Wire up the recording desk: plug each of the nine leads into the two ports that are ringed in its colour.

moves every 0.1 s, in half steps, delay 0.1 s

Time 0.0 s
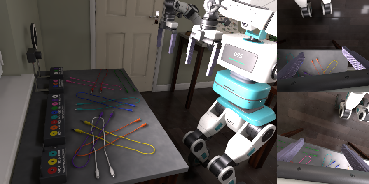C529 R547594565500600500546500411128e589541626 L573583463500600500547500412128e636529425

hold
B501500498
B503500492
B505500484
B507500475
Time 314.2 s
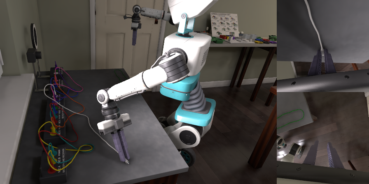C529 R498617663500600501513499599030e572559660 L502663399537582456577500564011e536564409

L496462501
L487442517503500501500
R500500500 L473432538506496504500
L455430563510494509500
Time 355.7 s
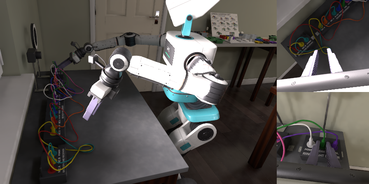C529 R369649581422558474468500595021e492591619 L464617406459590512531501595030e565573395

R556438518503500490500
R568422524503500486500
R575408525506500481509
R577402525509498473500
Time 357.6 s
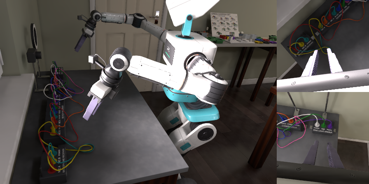C529 R400617592452586485468499595030e501565631 L464617406459590512531501595030e565573395

done
